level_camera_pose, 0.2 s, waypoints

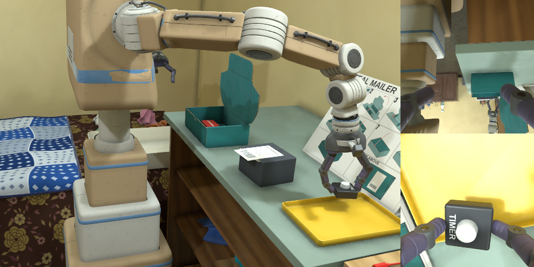R 376 453 933, 16 99 0, -99 16 1, 45, tips 0 -30 146, 0 31 147. L -137 414 1787, 27 57 -78, 95 0 33, 70, tips 0 44 146, 0 -43 147. Base. Camera 1336, 2 34 94, 100 -5 0
R594613483516599500401516501045t500500500i500500500 L466603697527557422595500533070t500500500i500500500 B500500500

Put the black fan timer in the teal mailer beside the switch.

R594608483515599500401515501031t500512497i500482496 L466603697527557423595500533070t500499500
